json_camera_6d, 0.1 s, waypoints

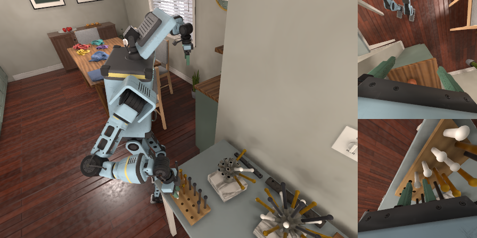R -10 363 908, 31 76 57, 17 -64 75, 27. L 60 -429 1332, 6 77 64, -8 -63 77, 110. Base. Camera 1742, -6 -77 -64
{"right": {"position": [-0.010, 0.363, 0.908], "rotation": [-0.934, 0.134, 0.331, 0.173, -0.640, 0.748], "gripper": 0.027}, "left": {"position": [0.060, -0.429, 1.332], "rotation": [-0.995, 0.096, -0.020, -0.077, -0.634, 0.770], "gripper": 0.110}, "base": [0.000, 0.000, 0.000]}

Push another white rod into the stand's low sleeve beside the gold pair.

{"right": {"position": [-0.008, 0.370, 0.913], "rotation": [-0.933, 0.134, 0.333, 0.172, -0.647, 0.743], "gripper": 0.027}, "left": {"position": [0.060, -0.428, 1.332], "rotation": [-0.996, 0.093, -0.007, -0.065, -0.634, 0.771], "gripper": 0.110}, "base": [0.000, 0.000, 0.001]}
